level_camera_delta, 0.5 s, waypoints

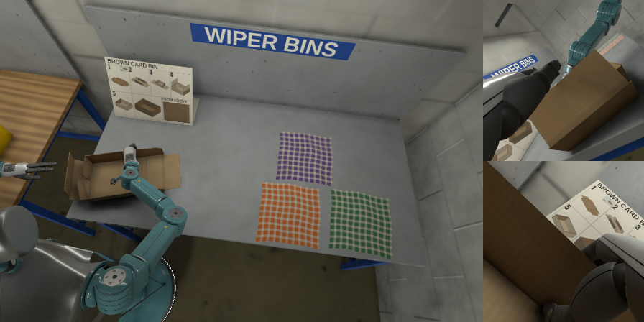R -476 1134 584, -10 88 46, -19 -48 86, 20, tips 16 29 123, 21 63 125, 4 66 125. L -805 1060 432, 52 85 8, -83 53 -17, 30, tips 55 -104 74, 27 -144 96, 4 -153 102. Base. Camera 1978, 4 90 44, 100 -5 0

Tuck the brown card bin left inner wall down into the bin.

R501507500500500500503t499496502i500498500m500499500 L520505510507501469499t500500500i500500500m501501501 B500500500
